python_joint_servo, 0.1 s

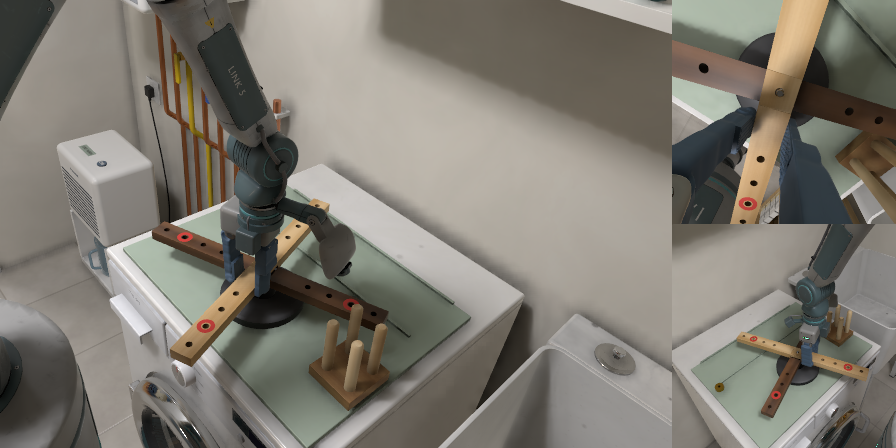R joints 12 31 125 -1 25 156, 456 -95 87, 0 0 -100, 21 -98 0, 35. Torso joints 255. Camera -27 -540 716, 67 43 -60, 60 -79 10
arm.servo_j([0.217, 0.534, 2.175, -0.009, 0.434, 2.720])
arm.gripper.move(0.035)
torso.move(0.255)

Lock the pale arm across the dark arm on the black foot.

arm.servo_j([0.218, 0.542, 2.177, -0.004, 0.420, 2.715])
arm.gripper.move(0.000)
